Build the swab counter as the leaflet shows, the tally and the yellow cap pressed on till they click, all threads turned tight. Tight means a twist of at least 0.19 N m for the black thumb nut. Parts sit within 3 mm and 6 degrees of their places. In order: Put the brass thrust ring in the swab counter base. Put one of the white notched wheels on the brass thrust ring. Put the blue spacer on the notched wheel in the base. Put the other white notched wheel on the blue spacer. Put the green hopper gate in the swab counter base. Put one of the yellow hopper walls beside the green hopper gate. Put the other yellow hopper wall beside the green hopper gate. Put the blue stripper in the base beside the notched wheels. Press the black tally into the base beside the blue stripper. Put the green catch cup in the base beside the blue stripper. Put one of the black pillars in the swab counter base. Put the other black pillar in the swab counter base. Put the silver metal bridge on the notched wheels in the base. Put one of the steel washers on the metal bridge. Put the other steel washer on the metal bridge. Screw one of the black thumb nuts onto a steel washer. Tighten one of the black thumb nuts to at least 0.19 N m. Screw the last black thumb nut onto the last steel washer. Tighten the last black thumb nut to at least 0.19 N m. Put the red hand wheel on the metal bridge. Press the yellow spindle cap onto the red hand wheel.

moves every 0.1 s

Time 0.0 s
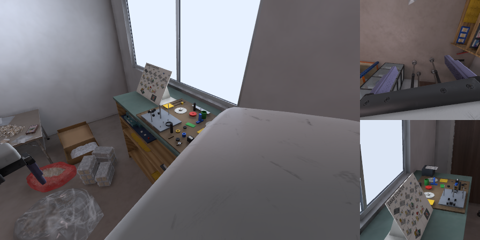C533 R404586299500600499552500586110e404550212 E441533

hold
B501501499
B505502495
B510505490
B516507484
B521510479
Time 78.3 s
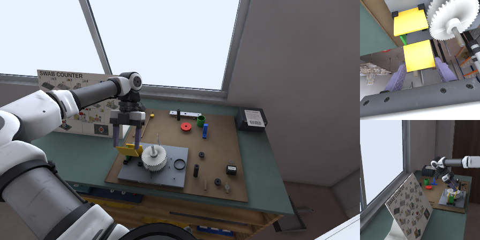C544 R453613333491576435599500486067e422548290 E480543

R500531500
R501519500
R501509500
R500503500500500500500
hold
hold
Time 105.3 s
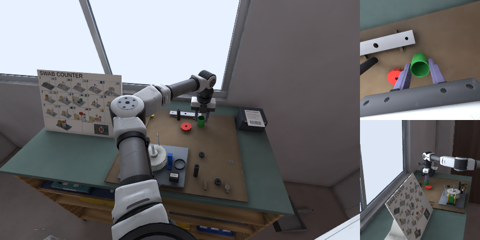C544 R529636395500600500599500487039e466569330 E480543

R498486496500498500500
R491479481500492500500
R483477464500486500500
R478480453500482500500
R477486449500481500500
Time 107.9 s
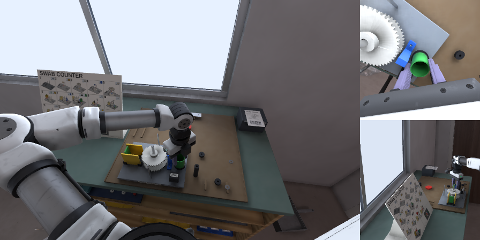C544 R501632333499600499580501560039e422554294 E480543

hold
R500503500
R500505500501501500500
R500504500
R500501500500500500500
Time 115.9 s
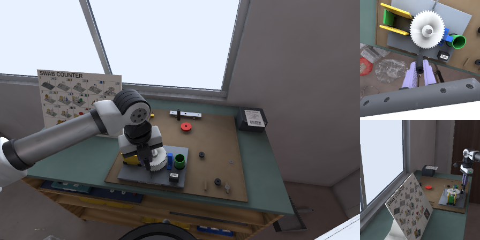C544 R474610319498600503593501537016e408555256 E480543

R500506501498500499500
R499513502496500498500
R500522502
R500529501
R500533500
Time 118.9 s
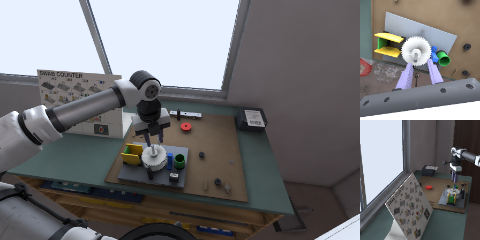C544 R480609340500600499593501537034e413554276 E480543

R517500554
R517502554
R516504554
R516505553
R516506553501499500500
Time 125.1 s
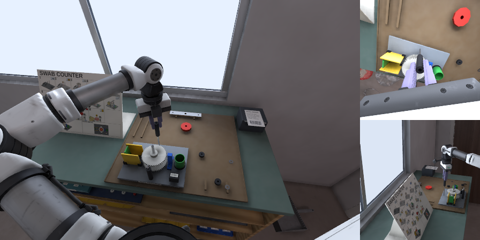C544 R479607355499600500593501537017e419553288 E480543

hold
hold
R501504498503500501500
R501507496505500502500
R500509497503500501500
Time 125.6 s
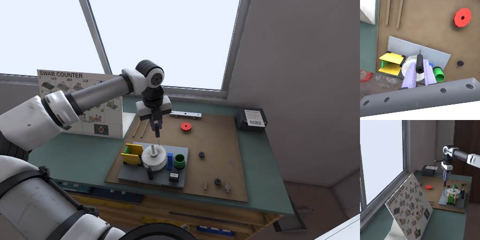C544 R479609354497600505593501537017e418553286 E480543

R500508499
R500506500
R500502500499500500500
hold
hold
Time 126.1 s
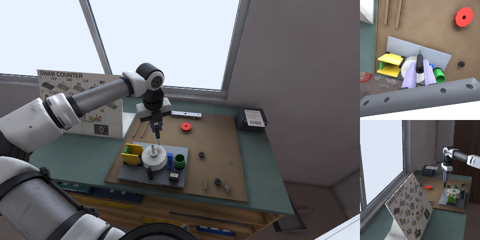C544 R478610354498600504593500537017e418554286 E480543

R500505501497500499500
R500512502495500498500
R500523502
R500530501
R500534500
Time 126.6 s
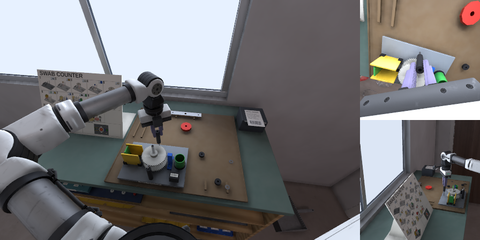C544 R479620355500600499593501537017e418559289 E480543

R500532500
R500523500
R500513500
R500505500
hold
hold
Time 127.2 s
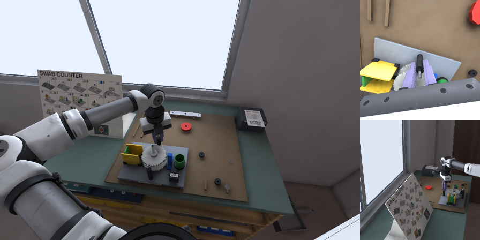C544 R478629355500600500593501537017e417564289 E480543

R500501500500500500511
hold
hold
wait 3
R500500500
hold
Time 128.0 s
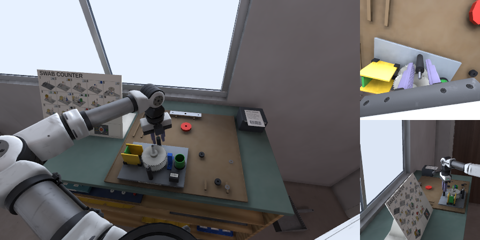C544 R478629355500600500593501537028e417564289 E480543

hold
R500493500
R500484500500500500516
R500468501500499500500
R501458504500496500500
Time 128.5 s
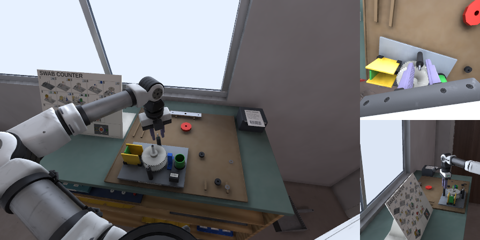C544 R479620355500600500593500538029e418561289 E480543

R509462516500490500500
R516475530500484500500
R522490540500481500500
R523499543500480500500
R523505543500479500500
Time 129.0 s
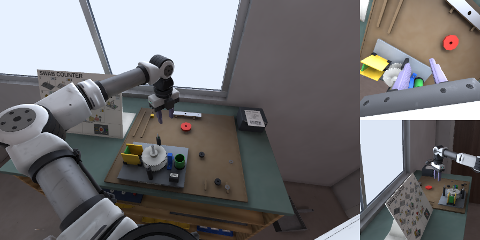C544 R487611372500600499577501563044e428554302 E480543

R523508543500479500500
R523511543501480500500
R523513543501480500500
R522515542501480500500
R522517542501480500500
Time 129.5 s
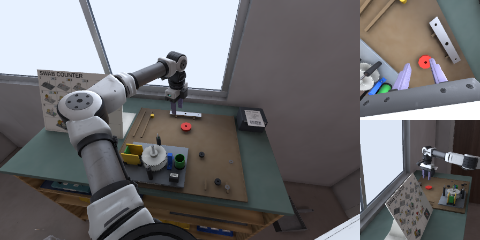C544 R499617394500600499550501587044e446557319 E480543

R521520541501480501500
R521521539501480500500
R519523535501482500500
R515523529501484500500
R509521519501488500500
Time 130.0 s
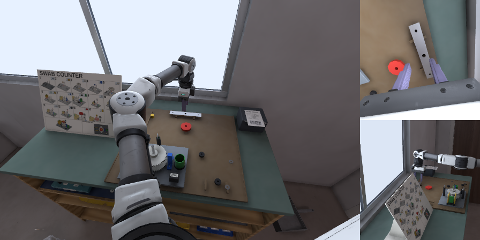C544 R508627411500600500520501598044e466565330 E480543

R504517511501491500500
R501510505
hold
R500500500500500500500
hold
hold
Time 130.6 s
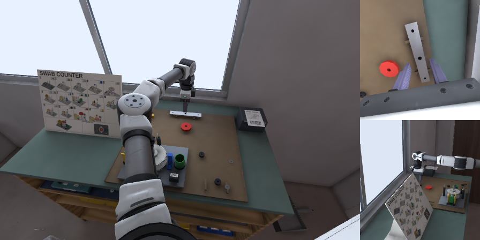C544 R509631413500600500515500599044e470568332 E480543

R500508500
R500515500
R500522499500499500500
R500523500
R499518500
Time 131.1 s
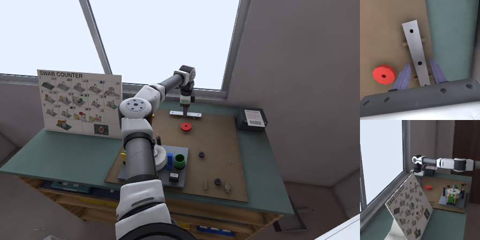C544 R509640413500600500514500599044e470572332 E480543

R500511500
R500505500
hold
hold
R500499500500500500460
R500499500500500500460
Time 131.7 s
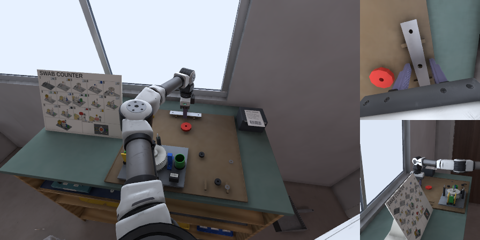C544 R509641413500600500514500599043e470573332 E480543

R500500500500500500460
R500500500500500500463
hold
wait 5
R500494500
R500486499500498500500
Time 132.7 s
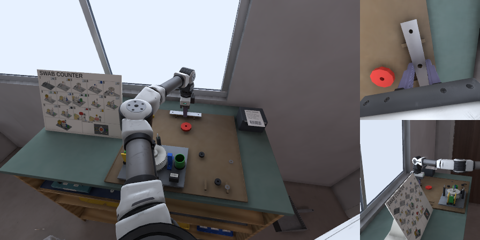C544 R509640413500600500514500599027e470573332 E480543

R498473495500491500500
R495466489500484500500
R491464481500481500500
R489469475500480500500
R487473470499480500500
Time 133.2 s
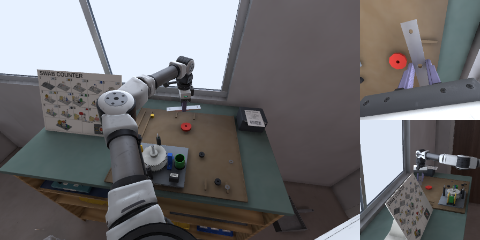C544 R505624404499600501485499599027e461563328 E480543

R486477468499480500500
R485480466499480500500
R484483464500480500500
R484485463500480499500
R484486463499480499500
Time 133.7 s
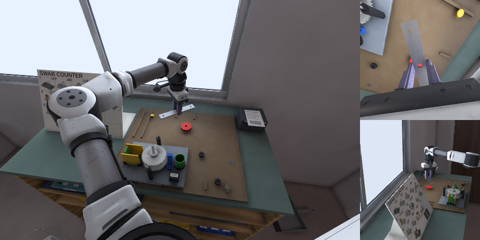C544 R497615386500600500451499587027e444553316 E480543

R484488463499480500500
R484489463499479500500e476480471
R483490462499479500500e476485470
R483490462499480500500e474498471
R483492462500480500500e474501470
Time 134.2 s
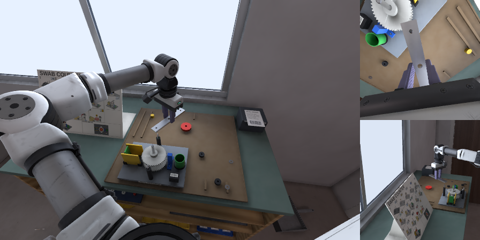C544 R489610367499600499423500564027e431547302 E480543

R483493463500480500500
R483494462499480500500e478495466
R483495461499480499500e477507467
R483497462499480499500e478506465
R483498463500480500500e482500464
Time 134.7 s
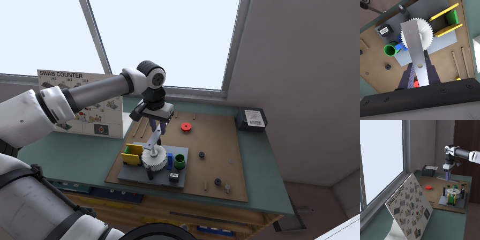C544 R480608347500600499406500533027e419547284 E480543

R485502465500481500500e486495464
R487506469500483500500
R491510481499490500500
R497511493
R500508499
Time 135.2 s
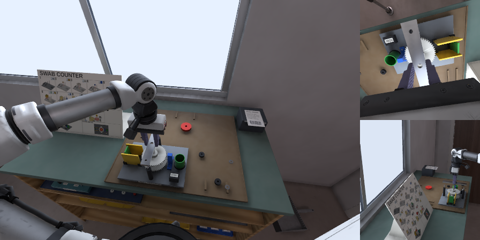C544 R476612337500600499401500514027e414546272 E480543

R501503500500500500500
hold
hold
R499502501
R499504501501500500500
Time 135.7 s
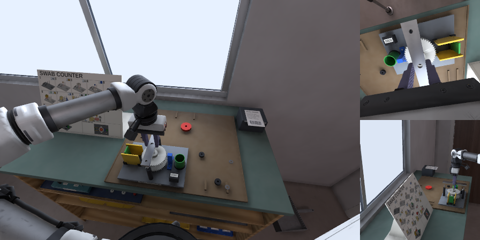C544 R476612337500600499401500514027e414547272 E480543

R499506500
R500506500
hold
hold
hold
R500505500
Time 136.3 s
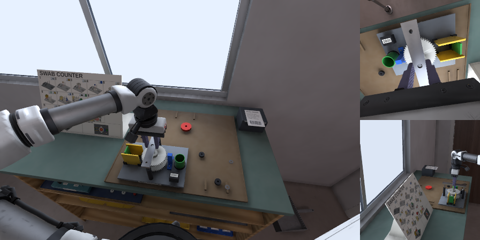C544 R476614337500600500401500514027e414548272 E480543

R500511500
R500512500
R500507501
R500503500
hold
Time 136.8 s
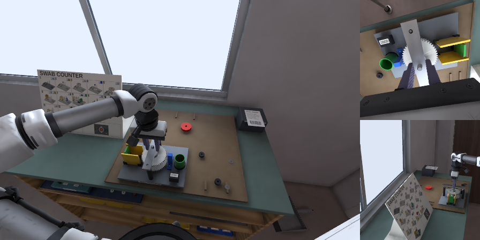C544 R476618337500600500401500514027e413549273 E480543

hold
hold
R500503500500499500500
R500507500500497500500
R500507500500499500500
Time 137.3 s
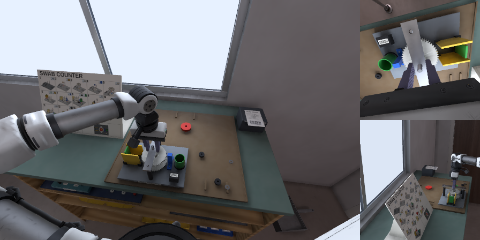C544 R476620337500600500401500513027e413550273 E480543

R499504500500501500500
R499502500500503500500
R500502500499503500500
R500502500500501500500
R499503500500499500500
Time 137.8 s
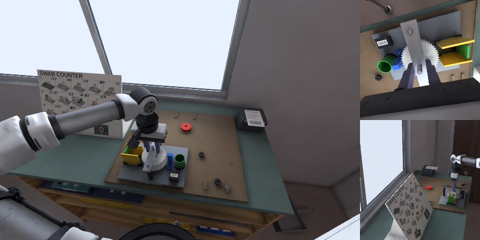C544 R476622337500600500401500515027e413551273 E480543

R499503500
R500504500
hold
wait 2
R500501500500500500511
hold
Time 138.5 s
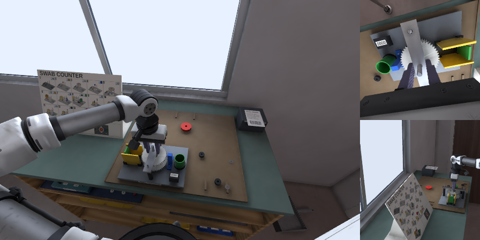C544 R476623337500600499401500514027e413551274 E480543

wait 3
R500500500
hold
hold
R500494500
R500486500500500500496
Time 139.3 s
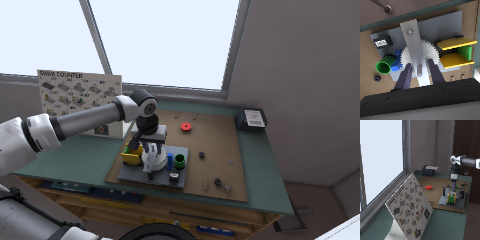C544 R476622337500600499401500514038e413551274 E480543

R502471499500499500500
R507461497500498500500
R523466491500497500500e507485505
R539481485500496500500e508500520
R549496482500495500500e510504529
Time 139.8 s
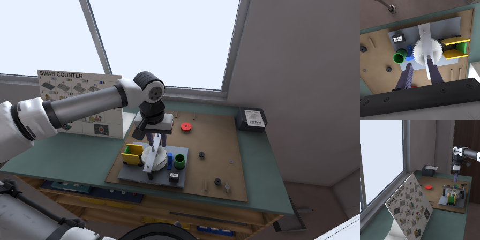C544 R484608334500600500401500510034e416546276 E480543

R551503481500495500500e515497532
R551508480499495500500e518502537
R551511480499495500500e520510542
R551514481500495500500e524507543
R550515482500495499500
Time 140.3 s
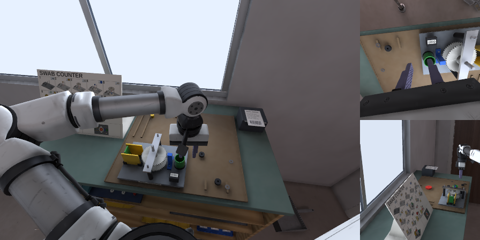C544 R510612324499600499400499501034e425547295 E480543

R549516481500495499500
R548518481500495500500
R547521482500495500500
R546523483500495500500
R540524485500495499500
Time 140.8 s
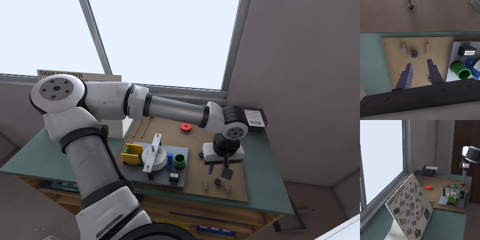C544 R534622315499600500400499492034e447545315 E480543

R533524488500496499500
R521522492500497499500
R512518496500498500500
R505510498
hold
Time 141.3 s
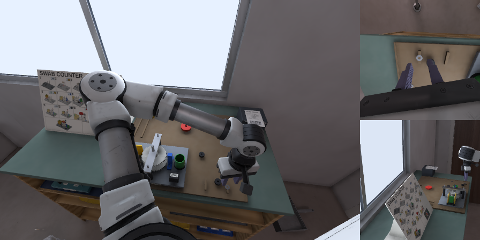C544 R545632311499600499401499487034e460548323 E480543

hold
hold
R500507501
R500515500500499499500
R500521500
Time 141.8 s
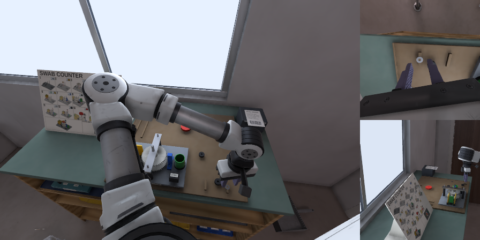C544 R545636311500600499401500486034e460549324 E480543

R500522500
R500517500
R501510500
R500504500
R500502500
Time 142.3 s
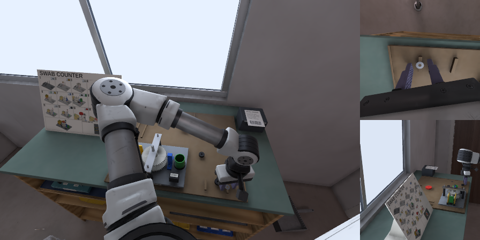C544 R545642311500600499401500486034e461553326 E480543

hold
R500500500500500500482
hold
hold
hold
hold
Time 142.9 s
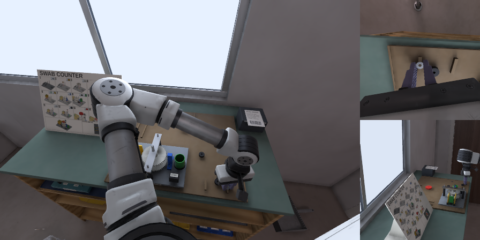C544 R545642311500600499401500486016e461553326 E480543

hold
hold
hold
R500494500
R499486501
R492472506e484488489
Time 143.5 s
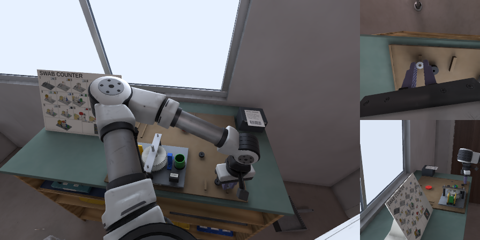C544 R544639311500600500401500486017e460552325 E480543

R483463511e473486482
R471463519e462485474
R463471524500501500500
R458477528
R456481529
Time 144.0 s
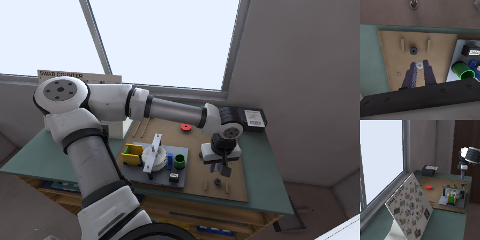C544 R530624321500600500401500487017e442546312 E480543

R455483530
R454485530
R455487530
R454488530
R455489530
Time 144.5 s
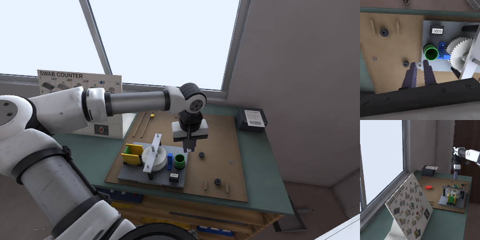C544 R507616336501600499401501487017e427547296 E480543

R454490530501500501500
R454492531e486508483
R454494530
R457499528
R463504524
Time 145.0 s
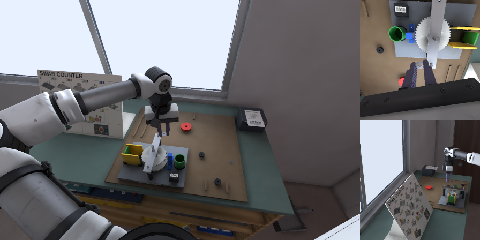C544 R484612351500600500401500487017e420550288 E480543

R478509515
R492511506
R500508501
hold
hold
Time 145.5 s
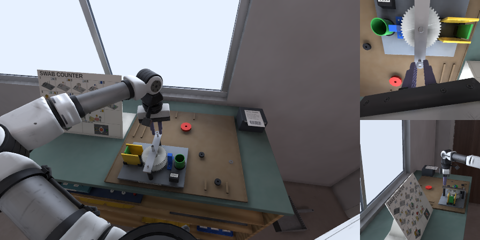C544 R478616355500600500401500487017e419552287 E480543

hold
R501503499500501500500
R501506499
R501508499
R500507500
hold
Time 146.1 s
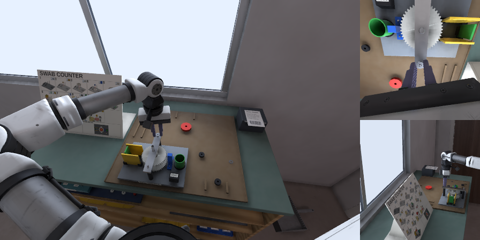C544 R478619355500600500401500488017e419554288 E480543

R500502500
hold
hold
R500502500
R500504500
